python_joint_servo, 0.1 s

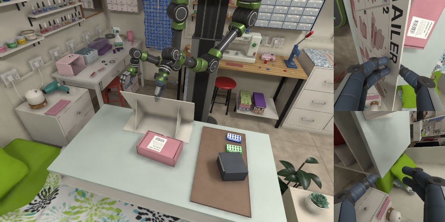R joints 51 -6 124 12 -103 -33, 431 -509 444, 83 -20 -52, 51 -13 85, 50, tips 0 -34 145, 12 33 146, -12 33 146. L joints -35 46 74 -18 -74 -146, 681 -178 563, 13 -18 -98, 99 -4 14, 6, tips 0 16 146, 12 -10 146, -12 -5 145. Torso joints 617. Base. Camera 1486 89 1156, -75 -20 -63, -27 96 2
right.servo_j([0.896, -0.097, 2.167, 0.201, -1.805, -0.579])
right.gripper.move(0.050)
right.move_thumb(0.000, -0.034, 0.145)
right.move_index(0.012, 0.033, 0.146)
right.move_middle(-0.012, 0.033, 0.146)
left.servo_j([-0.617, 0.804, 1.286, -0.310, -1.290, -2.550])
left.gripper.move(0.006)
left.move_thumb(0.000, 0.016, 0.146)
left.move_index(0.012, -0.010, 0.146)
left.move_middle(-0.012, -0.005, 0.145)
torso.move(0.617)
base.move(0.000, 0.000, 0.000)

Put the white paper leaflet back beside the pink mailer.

right.move_middle(-0.012, 0.034, 0.147)
left.servo_j([-0.619, 0.799, 1.289, -0.314, -1.284, -2.549])
left.gripper.move(0.009)
left.move_thumb(0.000, 0.017, 0.146)
left.move_index(0.012, -0.012, 0.146)
left.move_middle(-0.012, -0.008, 0.145)
